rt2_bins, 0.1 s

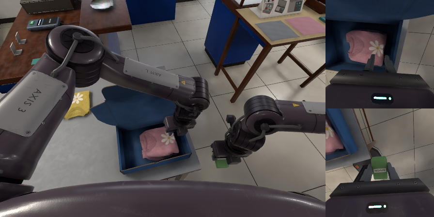R 281 -223 127, 0 0 -100, 4 -100 0, 42. L 393 -53 107, 4 14 -99, 23 -96 -12, 28. Base. Head 0 57. Camera 125 -3 715, 54 0 -84, 0 -100 0

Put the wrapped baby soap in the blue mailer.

0 128 128 128 128 128 128 168 128 129 128 127 127 133 183 128 128 128 128 128
